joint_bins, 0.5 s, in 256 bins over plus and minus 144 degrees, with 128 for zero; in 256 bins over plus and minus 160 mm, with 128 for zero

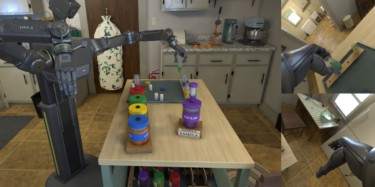R joints 157 54 -140 117 87 -81 88, 478 -307 1185, 0 0 -100, 79 -62 0, 81, tips 13 -10 103, 18 89 104, 3 90 105, -11 90 102, -24 88 86. L joints 122 81 -117 82 80 -61 22, 526 561 1087, 0 1 -100, -94 -33 0, 27, tips 13 -19 104, 20 -58 105, 5 -58 105, -9 -35 47, -18 -35 43. Torso joints 744. Base. Camera 1059 -750 1447, -51 77 -39, 84 54 -2

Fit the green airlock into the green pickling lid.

128 128 128 128 128 128 128 255 128 128 128 128 128 128 128 128 128 128 128 128 128 128 128 129 123 130 141 126 125 139 37 128 128 128 128 128 128 128 128 128 128 128 128 128 128 128 128 128 128 128
